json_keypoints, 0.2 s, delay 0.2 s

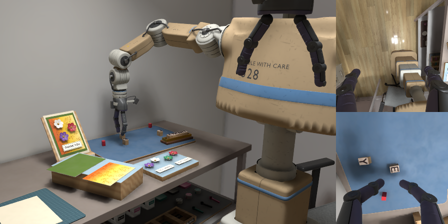R 180 -636 71, 0 1 -100, 22 97 1, 30, tips 0 -24 146, 0 23 147. L 441 212 437, 0 0 -100, 0 -100 0, 126, tips 0 75 146, 0 -74 147. Base. Camera 975 509 511, -66 -71 -25, -73 68 2
{"right": {"points": [179.6, -636.6, 191.1, 174.1, -660.2, 71.0, 185.1, -611.7, 71.3], "thumb": [0.0, -23.6, 146.0], "index": [0.0, 22.7, 146.5]}, "left": {"points": [441.0, 212.1, 557.0, 440.8, 139.2, 436.9, 440.8, 285.3, 437.1], "thumb": [0.0, 74.5, 146.0], "index": [0.0, -74.1, 146.5]}, "base": [0.0, 0.0, 0.000]}

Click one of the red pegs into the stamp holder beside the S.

{"right": {"points": [241.6, -672.4, 176.1, 234.9, -696.3, 56.1, 248.5, -648.4, 56.1], "thumb": [0.0, -23.0, 146.0], "index": [0.0, 22.3, 146.4]}, "left": {"points": [441.5, 212.1, 557.1, 441.2, 139.1, 437.0, 441.3, 285.2, 437.1]}, "base": [0.2, -0.1, 0.000]}
